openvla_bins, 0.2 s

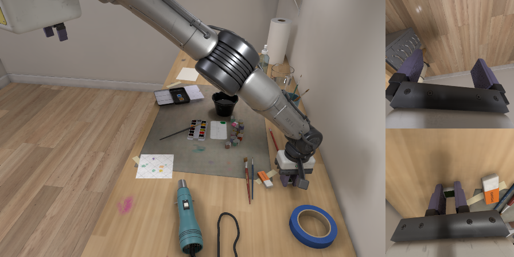R 297 158 816, 0 80 60, -100 3 -4, 19. L -645 -438 1247, 0 79 61, -84 -33 43, 94. Base. Camera 635, 0 -79 -61

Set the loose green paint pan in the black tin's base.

128 118 121 128 128 128 42 128 128 128 128 128 128 255 128 128 128
